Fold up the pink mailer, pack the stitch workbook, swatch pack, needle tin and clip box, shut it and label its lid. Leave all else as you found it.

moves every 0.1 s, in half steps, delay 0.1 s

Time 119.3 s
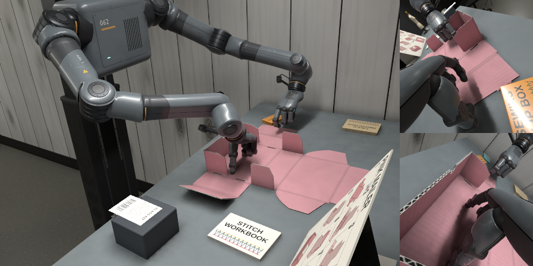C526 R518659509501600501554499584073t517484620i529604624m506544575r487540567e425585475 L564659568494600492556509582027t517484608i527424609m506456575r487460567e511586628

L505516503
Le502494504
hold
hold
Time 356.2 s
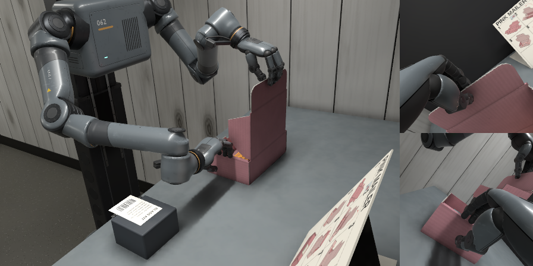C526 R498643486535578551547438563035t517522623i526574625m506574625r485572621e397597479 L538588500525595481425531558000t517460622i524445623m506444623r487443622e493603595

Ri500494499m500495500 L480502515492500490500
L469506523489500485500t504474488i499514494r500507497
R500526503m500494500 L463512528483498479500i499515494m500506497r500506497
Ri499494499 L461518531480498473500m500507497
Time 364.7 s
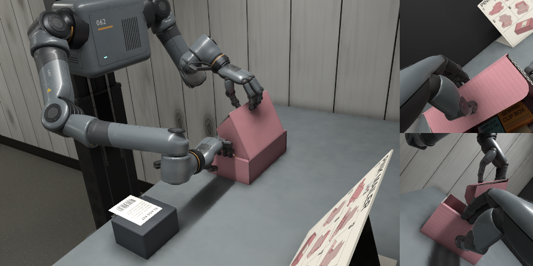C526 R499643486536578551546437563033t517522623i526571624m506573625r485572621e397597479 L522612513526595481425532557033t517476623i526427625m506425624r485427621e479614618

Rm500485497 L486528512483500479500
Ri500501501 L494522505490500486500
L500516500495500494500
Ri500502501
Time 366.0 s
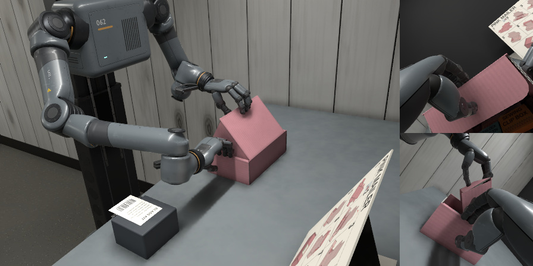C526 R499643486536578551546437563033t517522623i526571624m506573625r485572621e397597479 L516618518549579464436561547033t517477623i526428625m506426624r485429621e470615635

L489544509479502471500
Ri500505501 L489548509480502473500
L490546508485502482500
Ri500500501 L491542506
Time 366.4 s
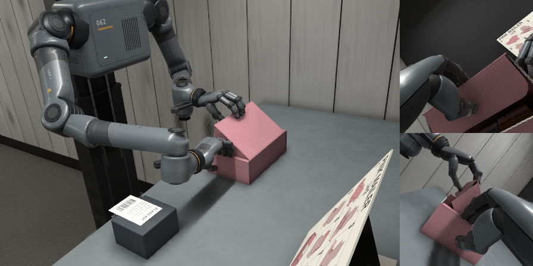C526 R499643487536578551546437563034t517522623i526574625m506572624r485572621e397597479 L513625520562563454450577538033t518476623i526428625m506426624r485429621e468614641

Ri500497499 L495534504504500505500t500497500i500503500m500503500
L500524500511500515500
Rm500486498 L502514497513500516500t500495499m500503500
Ri500499500 L503510495511500515500t500494499i500504499
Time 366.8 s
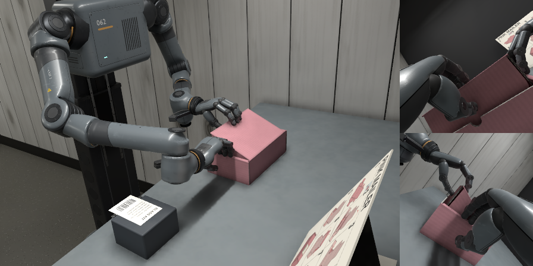C526 R499643487536578551546437563033t517522623i526573624m506571624r485572621e397597479 L511631522560566455447575540033t517478623i526429625m506428624r485429621e465614642

L505510496
hold
L506506495502502501500t501494499
Ri500499500
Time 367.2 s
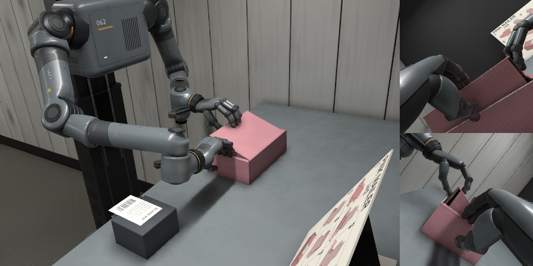C526 R499643487536578551546437563034t517522623i526573625m506572624r485572621e397597479 L510632522556571457443571542032t517477623i526429624m506428624r485430621e464614642

hold
hold
L503504495503500502500
Ri500498500 L503504495507500507500t501495499i500502500
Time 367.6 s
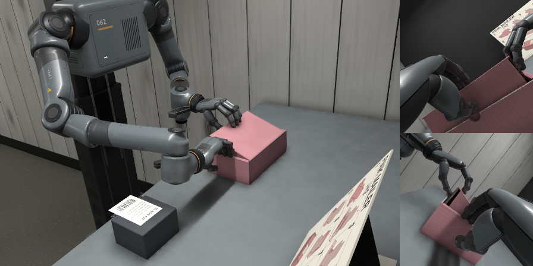C526 R499643487536578551546437563034t517522623i526573625m506572624r485572621e397597479 L510632522556571458443570543032t517477623i526429624m506428624r485430621e464614642

L500506493511500515500t500498500i500501500
R500528500m500485498 L497506493515498520500t500501500i500501500m500499500
R499518502 L495508494519500525500t500503500i500499500r500499500
R499506502m500486498 L493506493521500529500t500501500i500501500m500501500r500500501
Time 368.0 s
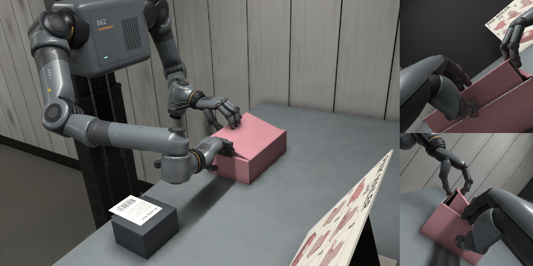C526 R499643487536578551547438563032t517522623i526571625m506570625r485572621e397597479 L509633522545583466434556550032t517477623i526429625m506427624r485430621e461616639

R497488498 L493504493523500531500t500501500i500500499m500500499r500499500
R491468491497500508500i500501500m500490497 L493506495524500529500t500502500i500498500m500498500r500497500
R482454485m500503499 L492504497520500527500t500504500i500496500m500497500e514504466
R469456481498500503500m500510501 L493504500517500524500m500497500r500497500
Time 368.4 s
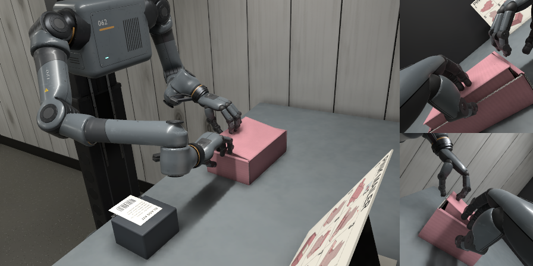C526 R497636485533580550549441564027t517522623i526572625m506560623r485572621e393595476 L507634521526595480424532557037t517479623i526427624m506425624r485427621e462618632

R470472484m500512502 L497504500515500518500t500502500i500499500
R479484488 L500504500509500511500
R489492492 Lm500501500
L500504500502500501500m500501500
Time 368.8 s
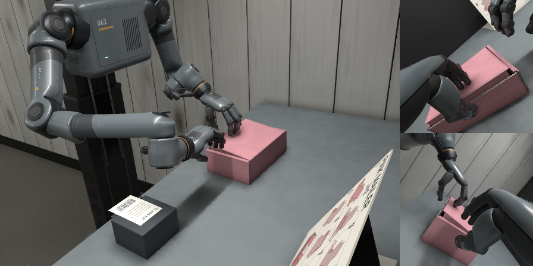C526 R492632482532581549550441564033t517522623i526572625m506571624r485572621e388594474 L506635521517598487422521559040t517481623i526425624m506423624r485426621e464618628

Rm500501500 Lm500501500
Li500501500m500502500
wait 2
Li500501500
L499506502500500503500m500502500
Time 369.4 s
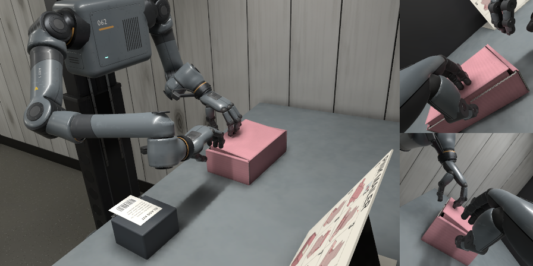C526 R492632482532581549549441564033t517522623i526572625m506572624r485572621e388594474 L506635521517598487422521559040t517481623i526425624m506424624r485426621e464618628

L499508502502500504500
L500510500504500505500i500501500
L500510500
L500510500503500502500
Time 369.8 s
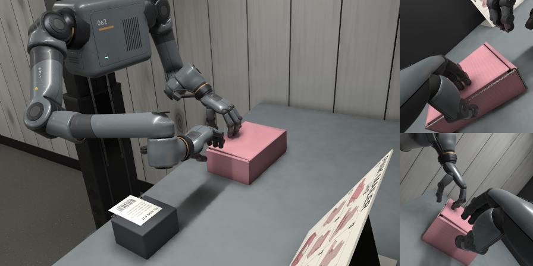C526 R492632482532581549549441564033t517522623i526572625m506572624r485572621e388594474 L506637522514598489422518560039t517481623i526426624m506425624r485426621e464618627

L500510500505500503500
L500508500504500505500
L500510500502500504500m500499500
L500510500502500504500
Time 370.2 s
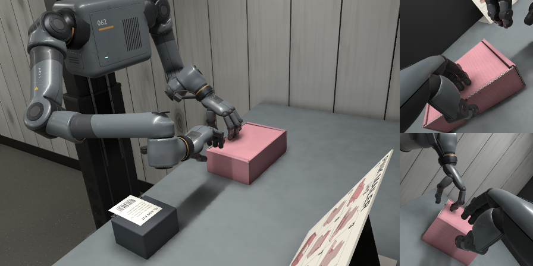C526 R492632482532581549549441564033t517522623i526572625m506572624r485572621e388594474 L506639522512599491421515560039t517481623i526426624m506426624r485426621e464618626

L500512500504500505500
L500516500504500505500
L500518500504500505500
L501502498500500500500
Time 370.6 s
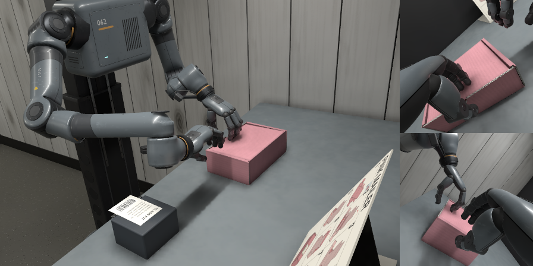C526 R492632482532581549549441564033t517522623i526572625m506572624r485572621e388594474 L506638522510599492421513560039t517481623i526426624m506425624r485426621e464618625

L500500500503500500500
hold
L500502500
Li500499500
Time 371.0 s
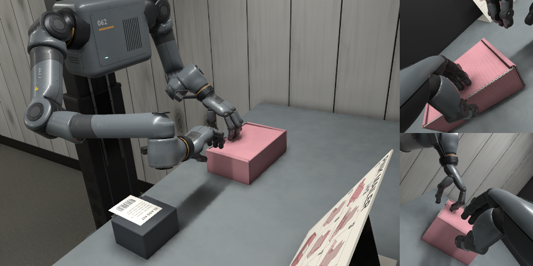C526 R492632482532581549549441564033t517522623i526572625m506572624r485572621e388594474 L506638522510599492421513560039t517481623i526426624m506425624r485426621e464618625

hold
L500502500
R497496498500504500500 L500494500
R490490498500512500500 L499486502
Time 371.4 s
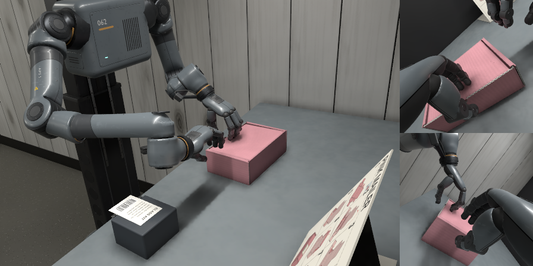C526 R492632482533581549550441564033t517522623i526572625m506572624r485572621e387594474 L506638522510599493421512560039t517481623i526426624m506425624r485426621e464618625

R477480494498522499500 L502470501500502500500r500498500
R470470491497530498500 L503460502500504500500t500501500i500499500
R465466490497534498500 L513460509500512500500
R462464491498536499500t500497500i500503500m500503500r500503500 L524466514502520501500
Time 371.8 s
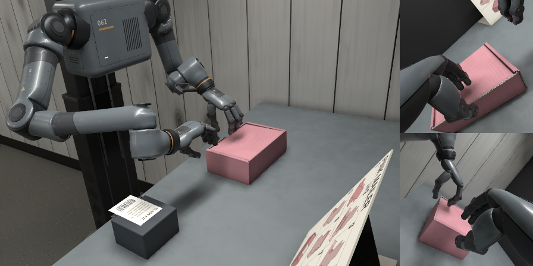C526 R486626480542582539562442553033t517522623i526572625m506572624r485572621e371594475 L507631523510599492424512564040t517482623i526425624m506425624r485424621e466618624

R461468490498538499500 L536474523502528501500
R459474488497538498500i500502500m500502500e409470512 L542480527500536503500
R452484486500536497500 L542482527500538503500
R442494479501536496500 L545480527500538500500
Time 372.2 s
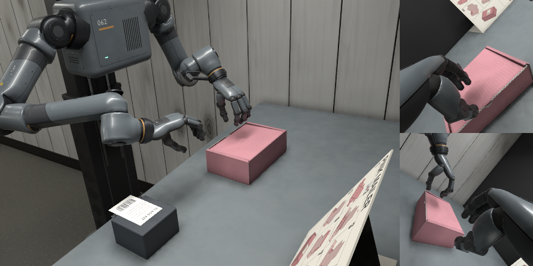C526 R477620477552582524574443535038t517519623i526575625m506575624r485575621e351588478 L515626528506599492442511581041t517482623i526425624m506425624r485424621e475614632

R436504472500538497500 L545480527500538500500
R435508471500538497500 L542482524502536501500t500498500i500501500m500501500r500503500
R436510472500536497500 L541484519502536504500t500496500i500504500m500504500r500505500
R437510471500536497500e435450530 L537490514502536504500r500505500
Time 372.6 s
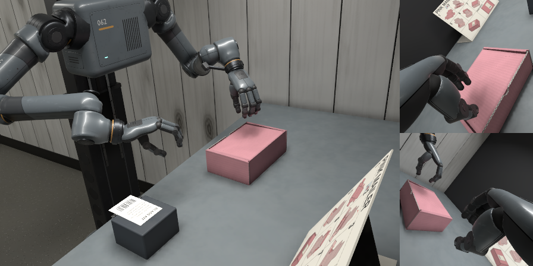C526 R463621470559581508580441513039t517519623i526575625m506575624r485575621e333580486 L525622533503600491467509594038t517481623i526426624m506426624r485426621e485607638

R437510471500536497500e441460539 L534494507502536504500t500496500i500504500m500504500r500505500
R438508474501536496500e447508575 L530496499503536502500i500504500m500504500r500505500
R438508474501536496500e457556617 L529498496503536502500t500497500m500504500
R436510472500538497500e473572635 L528498498502536504500t500497500i500504500
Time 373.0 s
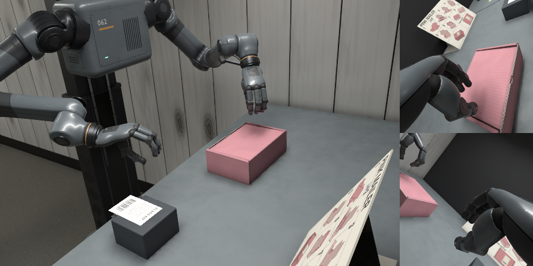C526 R450622464561579492578439491039t517519623i526575625m506575624r485575621e321580501 L532622533500600493494507600029t517477623i526431624m506431624r486432621e495601637

R433512470500540497500e489568641 L528500498502536504500
R434512468500538497500e504560637 L529500496505536503500t500499500i500500501m500500501
R434512468500538497500e518552630 L531500495505538503500t501491498i500504499m500503499
R436512470500538497500e530542621 L529500493503538502500t500498500i500501500m500501500
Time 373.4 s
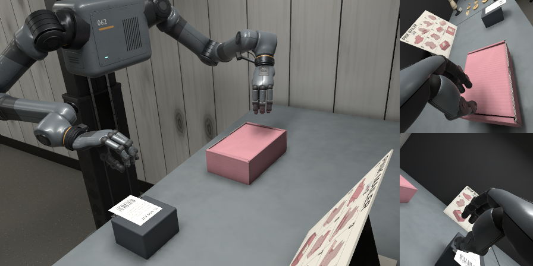C526 R437624458559577477572437472039t517519623i526575625m506575624r485575621e320590523 L537622533496600496518504598026t517475623i525432625m506432625r486433621e502597633

R442510474498536499500e535532603 L528500495503536502500t500492499i500506499m500503500
R452508478500530500500e539526584 L528498495505536503500t499504502i500498501m500499501
R469508485501520498500e531520553 L528500495505536503500t499503501
R484506491500510500500 L528500495503534502500
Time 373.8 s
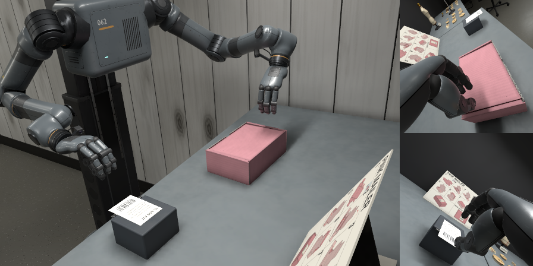C526 R425625452553577463563436456039t517519623i526575625m506575624r485575621e327596545 L543622532493600501545502589019t517471623i525435625m506434625r486433621e509591624

R493504495500504500500 L521500495503526502500i500499500
L512498496502518501500
hold
L502500501
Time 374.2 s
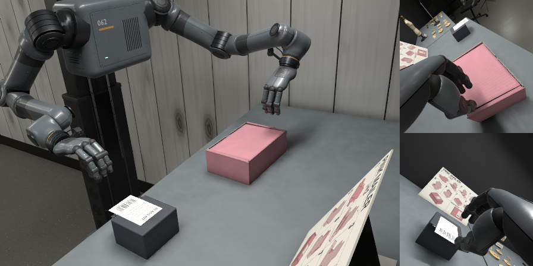C526 R424626451552576461561435454039t517519623i526575625m506575624r485575621e329598548 L547622531492600504560502580023t516473624i525433625m506433625r486433621e514585615

hold
hold
R503508500498500496500 L500500500
R505520496494500491500
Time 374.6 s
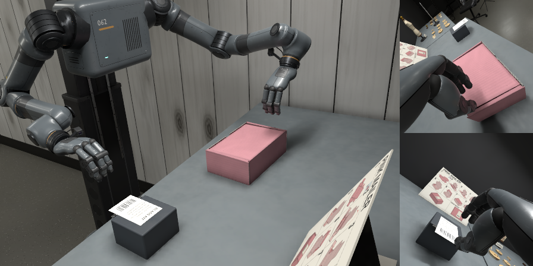C526 R424626451552576461561435454039t517519623i526575625m506575624r485575621e329598548 L547622531493600504560502580023t516473624i525433625m506433625r486433621e514586615

R509536494487500484500
R511550491482498477500
R511556488481498475500
R510556485482500473500
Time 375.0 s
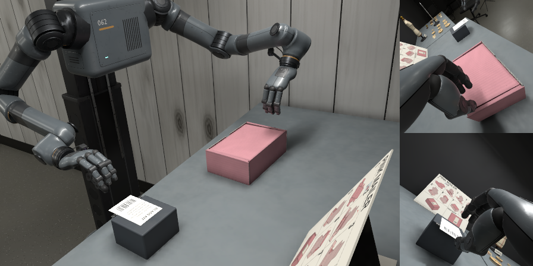C526 R427636449563562453550421464039t517519623i526575625m506575624r485575621e322593533 L547622531493600504560501580023t516473624i525433625m506433625r486433621e514586615

R517546483485500480500
R525530481489500488500
R532516479495500494500
R532508479500500497500t500501500r500499500
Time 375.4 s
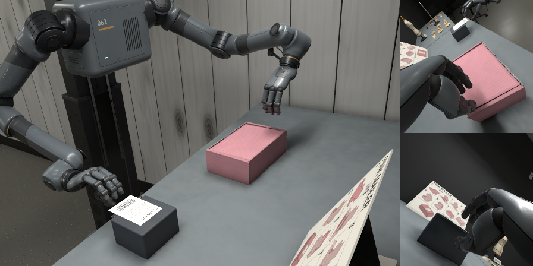C526 R432643445570550448541413471039t517519623i526575625m506575624r485575621e327598522 L547622531493600504560501580023t516473624i525433625m506433625r486433621e514586615

R529504479t500505500i500497500m500499500
R523504484t500502500i500498500m500498500r500497500
R513502492m500499500r500497500
R505500496t500505499i500497499m500497499
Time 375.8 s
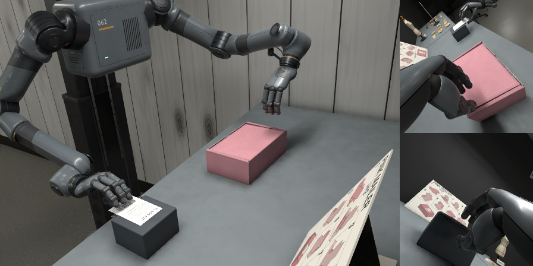C526 R437644441570550449540413470034t517522623i526573625m506573624r485573621e331601520 L547622531493600504560501580023t516473624i525433625m506433625r486433621e514586615

Rt500500501i500499500m500499500
Rt500505500i500497500m500499500
Rt500499501i500500501m500499501r500497500
Rt500501500m500500501
Rt500505499i500497500m500498500
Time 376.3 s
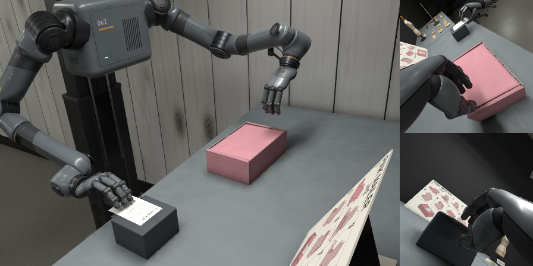C526 R437644441570550449540413470030t517524624i526571625m506572625r485570621e331601520 L547622531493600504560501580023t516473624i525433625m506433625r486433621e514586615

Rt500501500i500498500m500499500
Rt500505499i500496499m500498499r500497500
Rt500499501i500497500m500498500
Rt500501500i500498500m500499500
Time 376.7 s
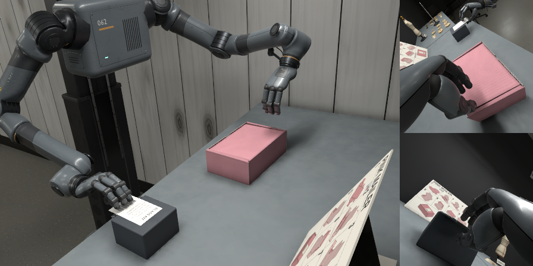C526 R437644441570550449540413470024t517528623i525567624m506570624r486567621e331601520 L547622531493600504560501580023t516473624i525433625m506433625r486433621e514586615

Rt500504499i500497499m500498499
Rt500503500i500497500m500496500r500497500
Rm500495500
hold
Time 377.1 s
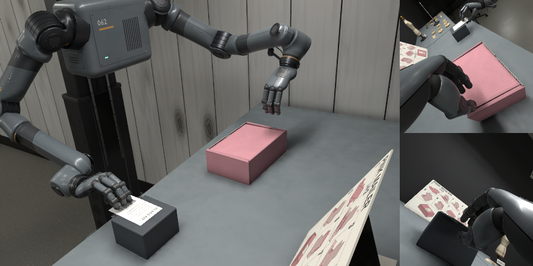C526 R437644441570550449540413470018t517530623i525564625m506566624r486564621e331601520 L547622531493600504560501580023t516473624i525433625m506433625r486433621e514586615

Rt500501500i500499500m500500499
Rt500506499i500496499m500499500r500497500
Rt500502500i500497500m500496500
Rt500502499m500499500r500498500
Rt500499500m500499500
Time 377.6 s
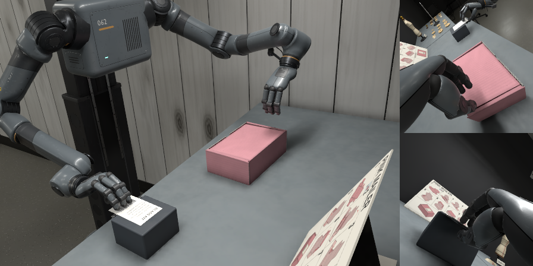C526 R437644441570550449540413470012t517533623i525561624m506563624r486561621e331601520 L547622531493600504560501580023t516473624i525433625m506433625r486433621e514586615

Rr500498500
Rt500504499i500497499m500498500r500496500
Rt501509498i500495498m500497499
Rt501510497i500494498m500497499
Rt500502500i500498500m500499500
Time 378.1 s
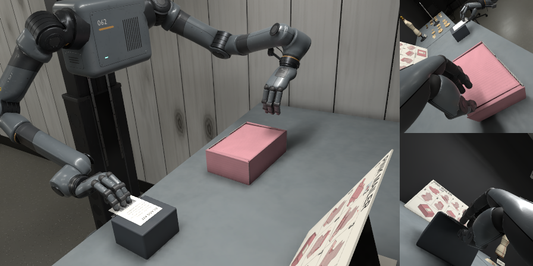C526 R437644441570550449540413470005t517538622i525559624m506561624r486558621e331601520 L547622531493600504560501580023t516473624i525433625m506433625r486433621e514586615

Ri500499500r500498499
Rt500500501i500498499
Rt500502500i500496499m500499500
Rt500504499m500498500r500499500
Ri500495499
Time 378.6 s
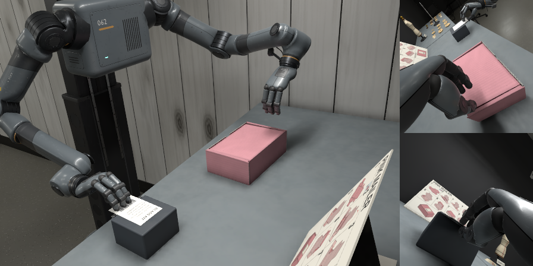C526 R437644441570550449540413470003t517540622i525558624m506560624r487557621e331601520 L547622531493600504560501580023t516473624i525433625m506433625r486433621e514586615

Rt500505498m500497499
Rt501506498i500494498r500498499
Rt501507498i499493498m500497499
hold
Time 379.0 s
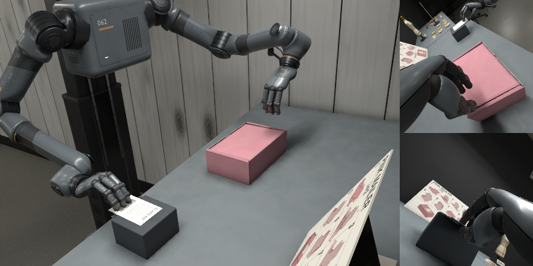C526 R437644441570550448540413470001t517541622i524557624m506559624r487557621e331601520 L547622531493600504560502580023t516473624i525433625m506433625r486433621e514586615

hold
R500498500
R499492502
R499480502i499493498m500497499
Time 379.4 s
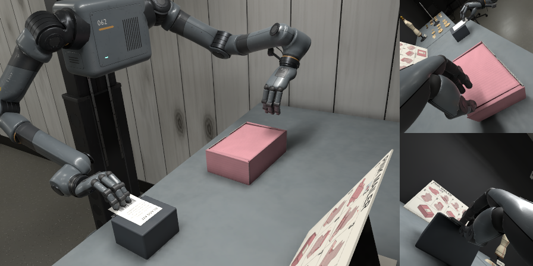C526 R437643441570550449540413470000t517542622i524557624m506558624r487556620e331601520 L547622531493600504560501580023t516473624i525433625m506433625r486433621e514586615

R496470502t501506498
R494458505t501506498e485488511
R494448505t501506498
R496440502i500495498
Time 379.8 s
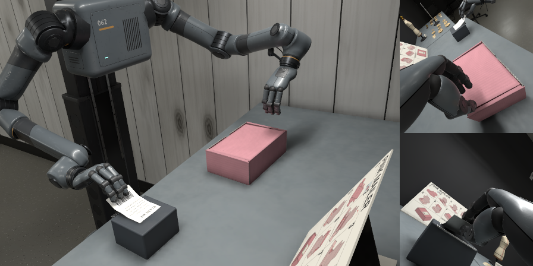C526 R436636442570550449540414470000t517543621i524555624m506557624r487555620e329599522 L547622531493600504560501580023t516473624i525433625m506433625r486433621e514586615

R497436500
R496432502m500498499
R495430504
R495434504
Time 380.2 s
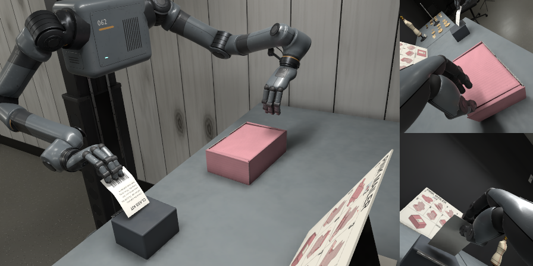C526 R436620442570550449540414470000t517543622i524555624m506557624r487555620e327598530 L547622531493600504560501580023t516473624i525433625m506433625r486433621e514586615

R496442502
R497458500
R497474500
hold
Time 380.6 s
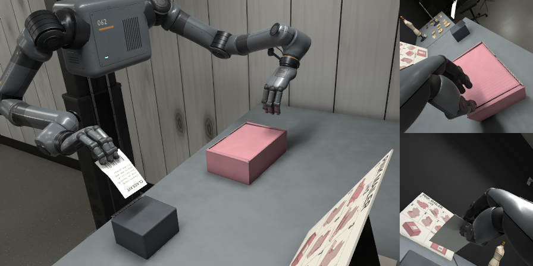C526 R435610443570550449540414470000t517543622i524555624m506557624r487555620e328599534 L547622531493600504560501580023t516473624i525433625m506433625r486433621e514586615

R500496500
hold
hold
hold
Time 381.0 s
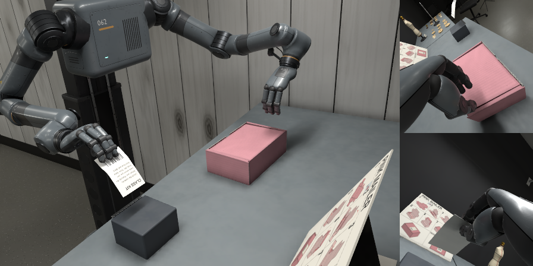C526 R435610443570550449540413470000t517543622i524555624m506557624r487555620e328599535 L547622531493600504560501580023t516473624i525433625m506433625r486433621e514586615

Re495494494
hold
Re488488486
Re483484483
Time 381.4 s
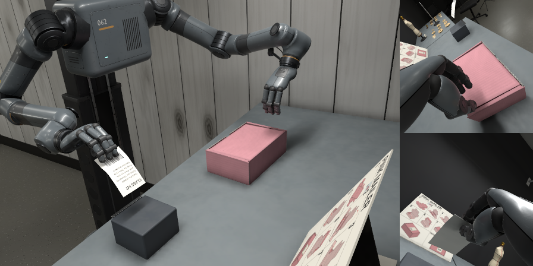C526 R435610443570550449540413470000t517543622i524555624m506557624r487555620e326598533 L547622531493600504560501580023t516473624i525433625m506433625r486433621e514586615

Re484482481
Re483478476
Re477470467
Re472462456
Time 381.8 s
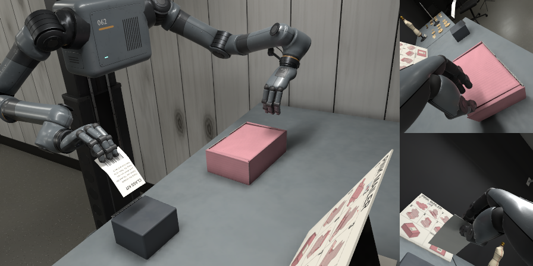C526 R435610443570550449540413470000t517543622i524555624m506557624r487555620e322593527 L547622531493600504560501580023t516473624i525433625m506433625r486433621e514585615

Re472452446
R500500500e475444438
Re478438433
Re486436434
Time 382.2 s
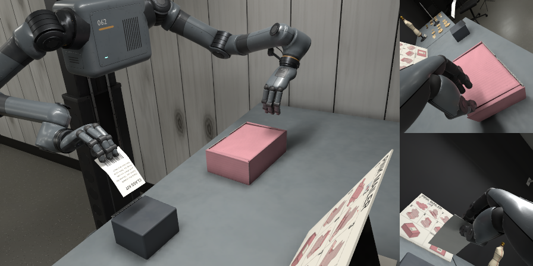C526 R435610442570550449540413470000t517543622i524555624m506557624r487555620e316581514 L547622531493600504560501580023t516473624i525433625m506433625r486433621e514586615

R502500501e493436434
Re500436434
Re507434434
R505498503e510448448
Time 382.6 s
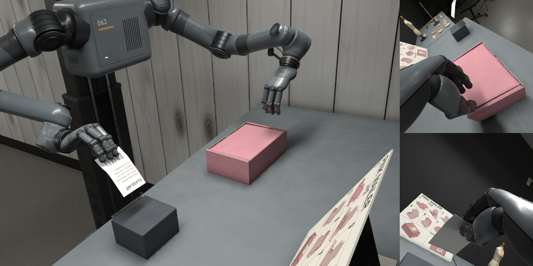C526 R435610443570550449540413470000t517543622i524555624m506557624r487555620e316567500 L547622531493600504560501580023t516473624i525433625m506433625r486433621e514585615

R516498509500498500500e509488477
R532496517500496500500
R551492531502496501500
R569490541500494503500
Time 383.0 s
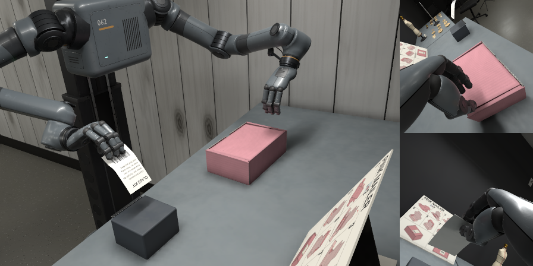C526 R442609446571550450541414471000t517543622i524555624m506557624r487555620e319568496 L547622531493600504560501580023t516473624i525433625m506433625r486433621e514585615

R578490545500492503500
R582490547502492501500
R582488547502492501500
R582488547500490503500
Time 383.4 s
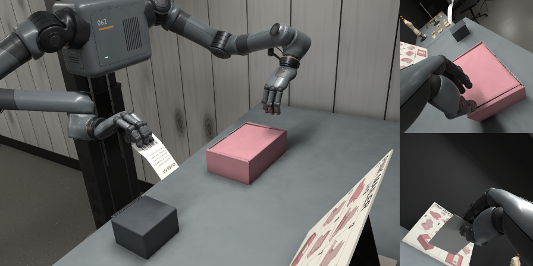C526 R460607457573551454543414473000t517543622i524555624m506557624r487555620e328576489 L547622531493600504560501580023t516473624i525433625m506433625r486433621e514585615

R580490549500490503500
R579492551502492501500
R575494557
R568498563500500500500
